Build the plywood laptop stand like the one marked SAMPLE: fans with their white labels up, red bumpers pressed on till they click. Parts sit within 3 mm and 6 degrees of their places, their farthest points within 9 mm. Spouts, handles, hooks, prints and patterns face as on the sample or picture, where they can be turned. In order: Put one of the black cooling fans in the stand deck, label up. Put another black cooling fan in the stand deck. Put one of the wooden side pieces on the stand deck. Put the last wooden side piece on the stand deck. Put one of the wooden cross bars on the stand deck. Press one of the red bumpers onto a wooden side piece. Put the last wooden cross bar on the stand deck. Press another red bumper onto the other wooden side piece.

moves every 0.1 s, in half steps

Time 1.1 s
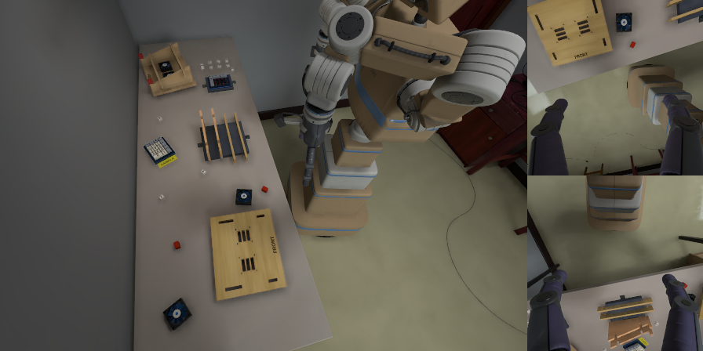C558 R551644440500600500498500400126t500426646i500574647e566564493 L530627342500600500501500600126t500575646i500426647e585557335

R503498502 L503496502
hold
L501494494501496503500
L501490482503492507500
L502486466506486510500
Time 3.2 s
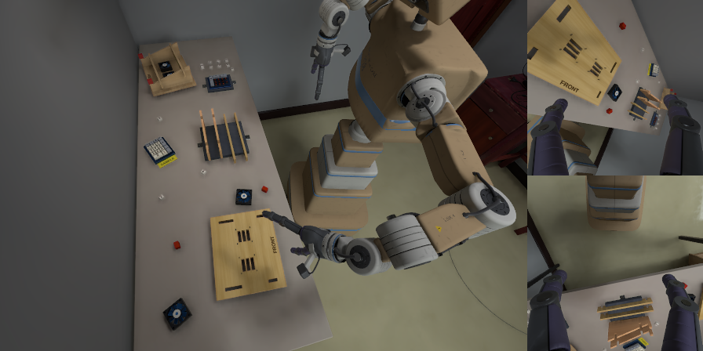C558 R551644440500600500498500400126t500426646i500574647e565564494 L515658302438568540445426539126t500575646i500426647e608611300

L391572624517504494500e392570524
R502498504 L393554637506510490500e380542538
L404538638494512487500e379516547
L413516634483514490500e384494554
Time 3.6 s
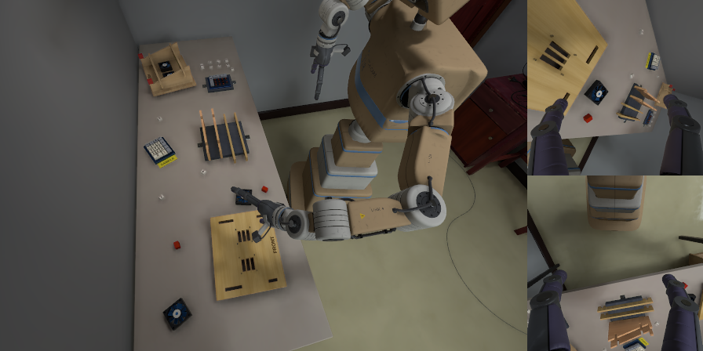C558 R551644440500600500498500400126t500426646i500574647e565564494 L493671329446569548442428537126t500575646i500426647e585621307

L422496619474516494500e390474563
L425474602464514497500e398450570
L430454582457510502500e410434572
L435438562452508506500e424422576
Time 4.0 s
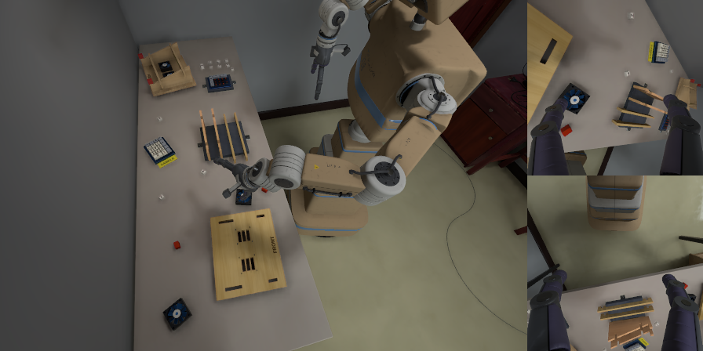C558 R551644440500600500498500400126t500426646i500574647e566564494 L477668349452580536444440558126t500575646i500426647e565612320

L444428543447506510500e435416582
L456428523445506509500e453418579
L472438509447506508500e470426570
L489460496451506504500e478442561
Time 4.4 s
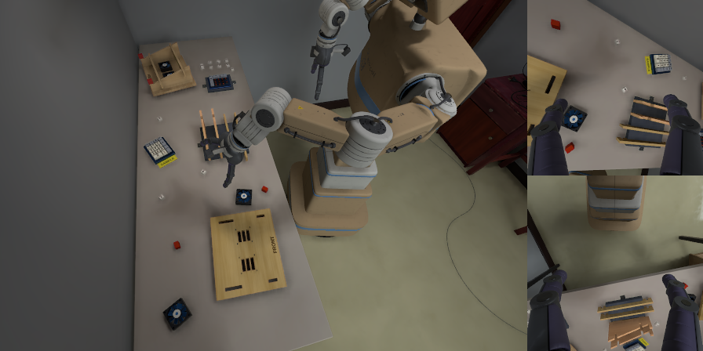C558 R551644440500600500498500400126t500426646i500574647e566564493 L467655354448585508451463579126t500575646i500426647e555595334

L504484486460506497500e481460552
L514508480466508491500e484476542
L521520480470508487500e486488536
L526524480475506487500e488494528
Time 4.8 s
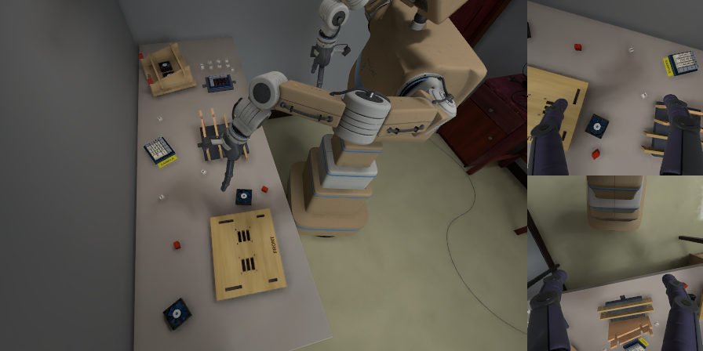C558 R551644440500600500498500400126t500426646i500574647e566564493 L468656350452587489454486588126t500575646i500426647e553589342

L524520484481506489500e489498522
L522516487486504489500e491502518
L517510491491502492500e494500515
L509504496
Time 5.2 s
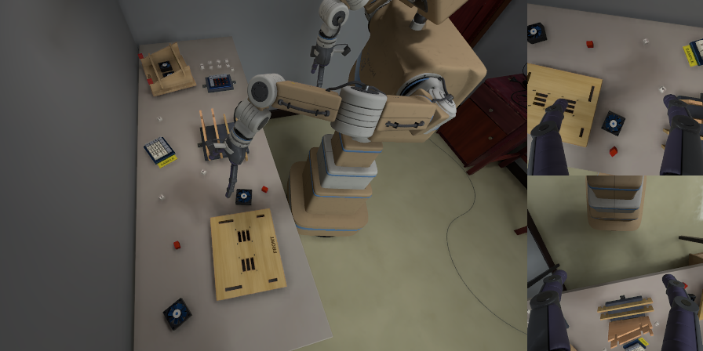C558 R551644440500600500498500400126t500426646i500574647e566564493 L472660346458589481456499590126t500575646i500426647e552588345

hold
L503498502
hold
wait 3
L507494504
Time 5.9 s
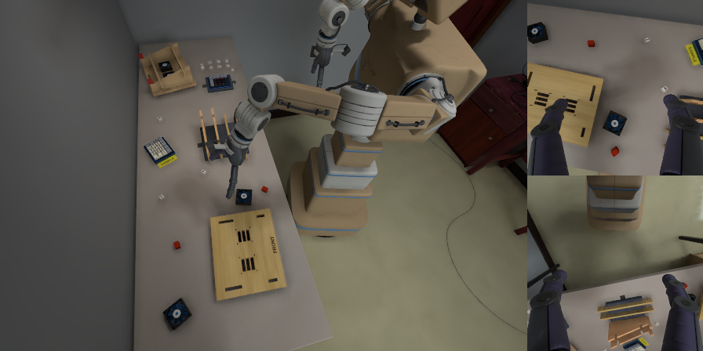C558 R551644440500600500498500400126t500426646i500574647e566564493 L472660346458589480456499590126t500575646i500426647e552588345

hold
hold
hold
L503496502
B503503502
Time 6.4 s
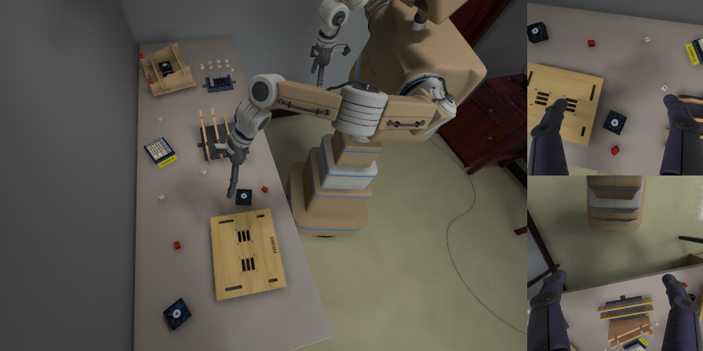C558 R551644440500600500498500400126t500426646i500574647e566564493 L473660346458589480456499590126t500575646i500426647e553588344

B509507505
B516511509
B522515513
B527520516
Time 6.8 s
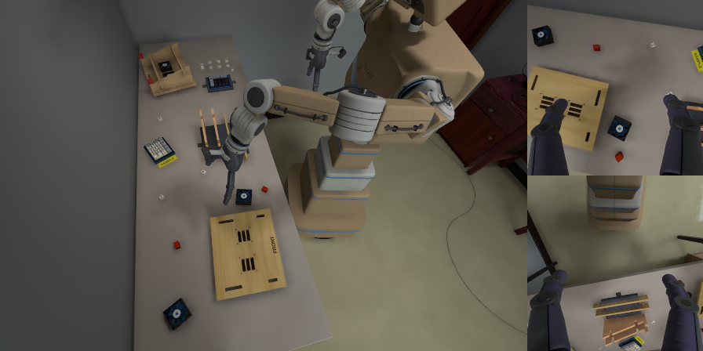C558 R547644436500600500500500400126t500426646i500574647e559564488 L470659341459589479455499589126t500575646i500426647e549588339

B531524519
B535527521
B539530523
B543533525
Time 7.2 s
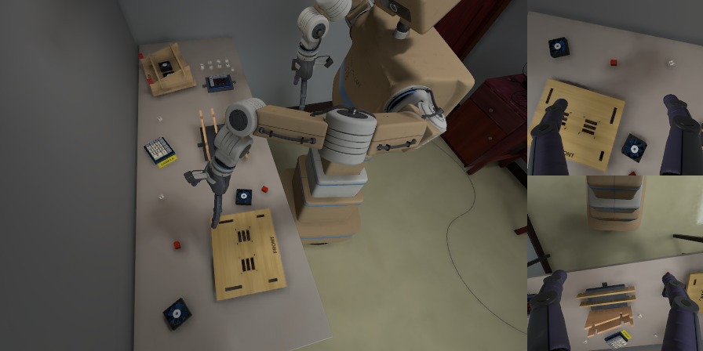C558 R533644419500600500507500400126t500426646i500574647e542564473 L462659320460589477449499586126t500575646i500426647e542588324

B544534526
B544534527
B544534526
B544534526
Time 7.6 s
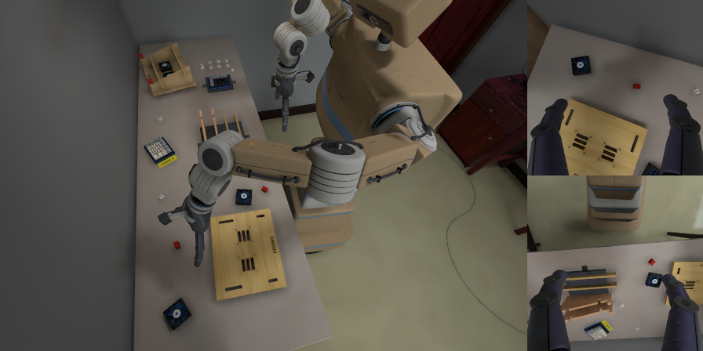C558 R517644398500600500514500401126t500426646i500574647e522564453 L453659293462589474443499582126t500575646i500426647e533588304

B541531524
B540530524
L502496504 B536527521
B532525519
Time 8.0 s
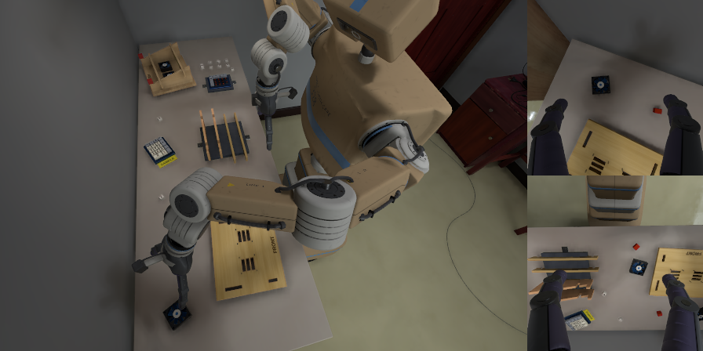C558 R504644379500600500521500402126t500426646i500574647e506564434 L447660270464589472437499578126t500575646i500426647e526587286

B527520516
B521515513
B515511509
L504496505498500499500 B509507505
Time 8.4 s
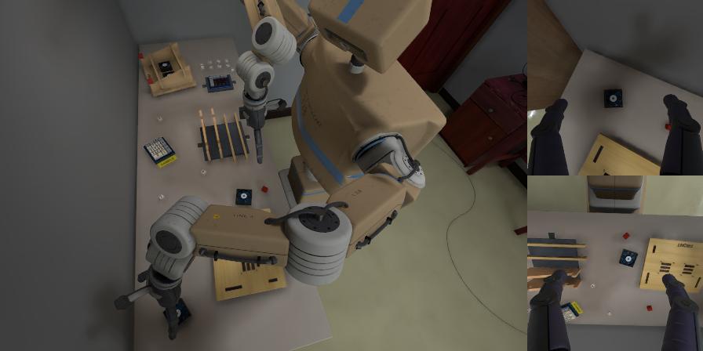C558 R497644368500600500524500403126t500426646i500574647e497563424 L445660257465589470435499576126t500575646i500426647e523587276

hold
hold
hold
hold
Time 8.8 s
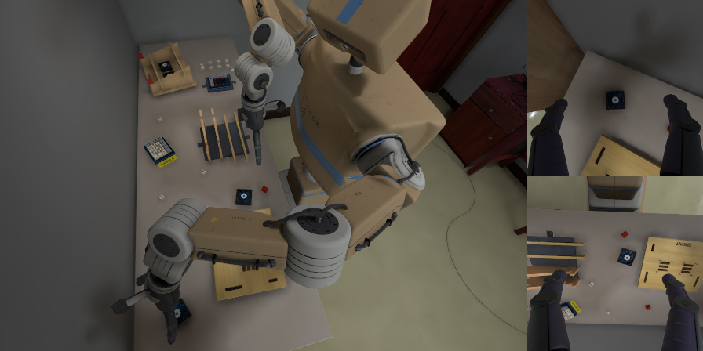C558 R496644367500600500525500403126t500426646i500574647e496564422 L445659256465589470434500575126t500575646i500426647e522587275

hold
hold
hold
hold
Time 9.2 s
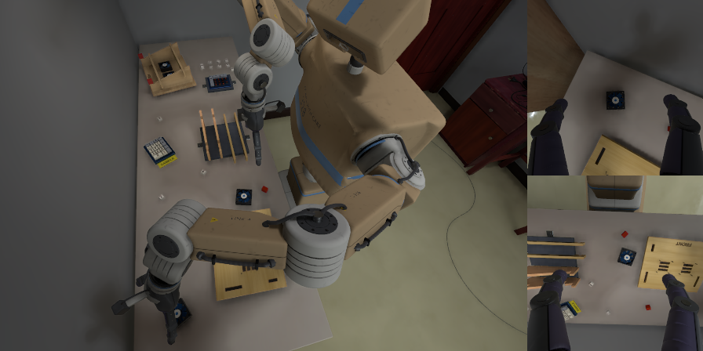C558 R496644367500600500525500403126t500426646i500574647e496564422 L445660256466589470434500575126t500575646i500426647e522588275

R497506524 L503514502t500491500i500510500
R493514547 L503536502t500488500i500512500
R486524575 L502562504t500489500i500511500
R481530594 L502578504t500492500i500511500
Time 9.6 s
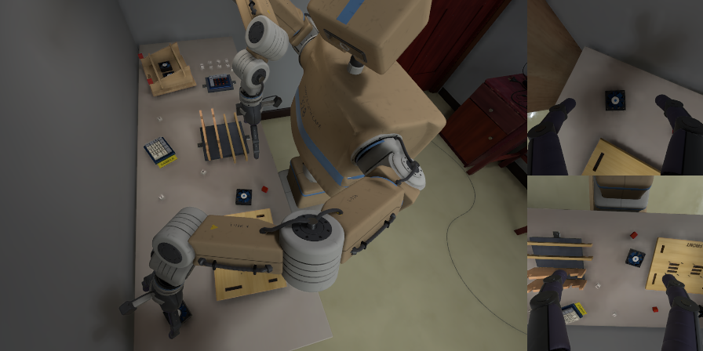C558 R494648377500600500525500403126t500426646i500574647e491565429 L445669256466589470434500575108t500562646i500438647e521591274

R479536606 L503590502t500493500i500511500
R479536606e462518587 L504588500i500511500e491566492
R479536606e470518589 L504590500t500494500i500511500
R482534601e477522586 L504586500t500494500i500504500
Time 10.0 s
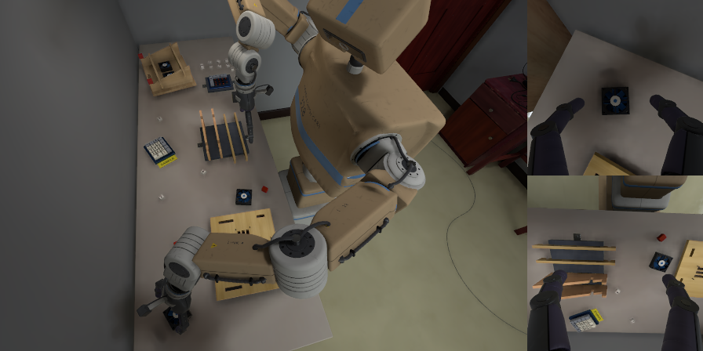C558 R489656399500600500525500403126t500426646i500574647e482568448 L445688255466589470434500575087t500555646i500451647e520603272

R485526580e483520567 L503566502t500493500i500504500
R491518555e491514546 L503544502t500492500i500503500
R497508528 L503518502t500501500i500506500
Lt500494500i500518498
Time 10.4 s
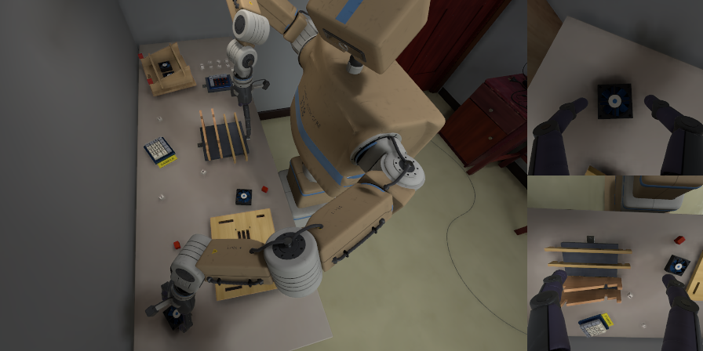C558 R487660408500600500525500403126t500426646i500574647e480571459 L445697256466589470434500575077t500549647i500456647e518610273

Lt500498500i500501500
Li500496500
hold
hold
